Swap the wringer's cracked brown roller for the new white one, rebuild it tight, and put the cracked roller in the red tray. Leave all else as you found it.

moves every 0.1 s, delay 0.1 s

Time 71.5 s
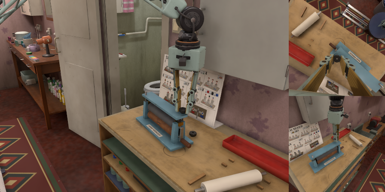C522 R540602468500600500406500533030e435463461

R500500500500460500500
R500500500500460500500
R500500500500459500500
R500500500500459500500
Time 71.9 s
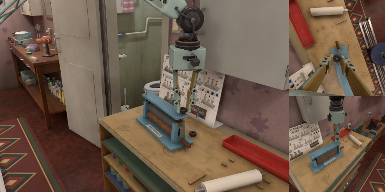C522 R539602468500600500402500481030e435463461

R501500500500460499500
R501500500500460499500
R501500500500460500500
R501500500500459500500
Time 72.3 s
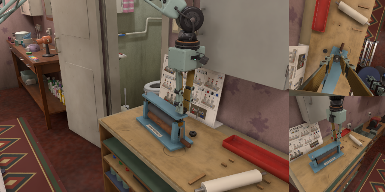C522 R539602468500600500430500428030e435463461

R501500500500459499500
R501500500500459499500
R501500501500460500500
R501500501500460500500
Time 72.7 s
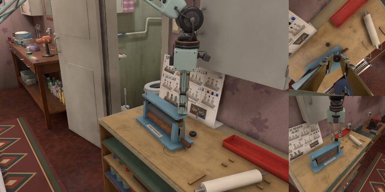C522 R539602468500600500484500401030e435463461

R501500501500460499500
R501500501500459499500
R501500501500459500500
R501500501500459500500
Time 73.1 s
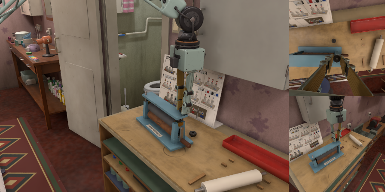C522 R539602468500600500543500410030e435463461

R501500501500460500500
R501500501500460500500
R501500501501459500500
R501500502501459500500
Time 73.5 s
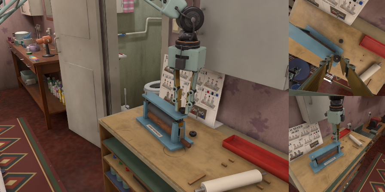C522 R539602468500600500590500457030e435463461

R501500502500460500500
R501500502500460500500
R500500502501459500500
R500500501501459500500
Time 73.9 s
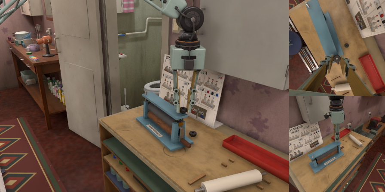C522 R540602468500600500599500517030e435463461

R500500501500460500500
R500500502500460500500
R500500502501459500500
R500500502501462500500
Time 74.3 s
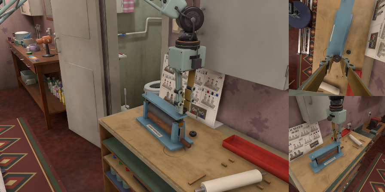C522 R540602468500600500577500564030e435463461

R500500501500477500500
R500500501500492500500
hold
hold
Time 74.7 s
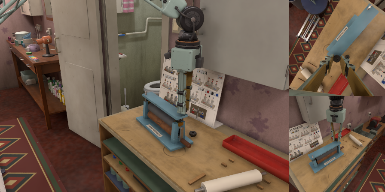C522 R540602468500600500548500587030e435463461

R500500501500500500511
hold
hold
hold
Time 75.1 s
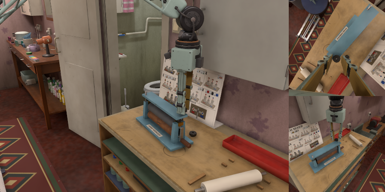C522 R540602468500600500548500588042e435463462

R499500500500503500500
R499500500500517500500
R500500500501532500500
R501500500501540500500
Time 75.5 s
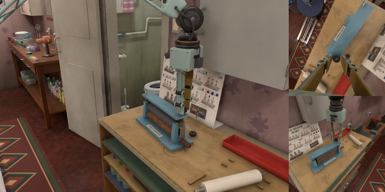C522 R539602468500600500568500573042e435463461

R500500500500541500500
R500500501500541500500
R500500500500540500500
R500500499500540500500
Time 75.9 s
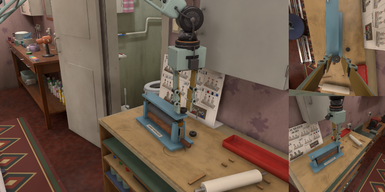C522 R540602468500600500598500521042e435463461

R500500500500540500500
R500500500500541500500
R500500500500541500500
R500500500500540500500
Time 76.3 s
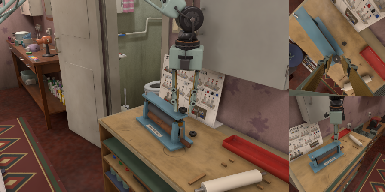C522 R540602468500600500592500461042e435463461

R500500501500540500500
R500500500500540500500
R500500500500541500500
R500500500500541500500
